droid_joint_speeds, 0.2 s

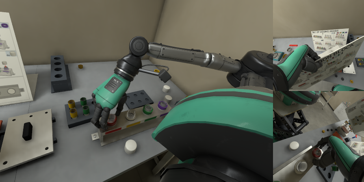R joints 68 101 -51 137 129 -68 -62, 316 -231 81, 0 0 -100, -5 100 0, 46, tips 15 16 124, 24 77 125, 7 77 125, -10 40 65, -21 39 59. L joints 138 44 -67 80 99 -107 56, 490 179 448, -11 -33 -94, -99 -8 14, 0, tips 15 -37 124, 21 -48 125, 3 -49 123, -13 -46 121, -28 -49 109. Torso joints 161. Base. Head -52 32. Camera 158 -71 391, 39 -67 -63, -77 -62 18

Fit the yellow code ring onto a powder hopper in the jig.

[0.05, -0.03, 0.09, -0.02, 0.06, -0.09, 0.07, 0.52, 0.000, 0.000, 0.000, 0.000, 0.000, 0.000, 0.000, 0.000, 0.000, 0.000, 0.006, 0.006, 0.000, 0.000, 0.000, 0.00, 0.00, 0.00, 0.00, 0.00, 0.00, 0.00, 1.00, 0.000, 0.000, 0.000, 0.000, 0.000, 0.000, 0.000, 0.000, 0.000, 0.000, 0.000, 0.000, 0.000, 0.000, 0.000, 0.000, 0.000, 0.000, 0.00, 0.00, 0.00]
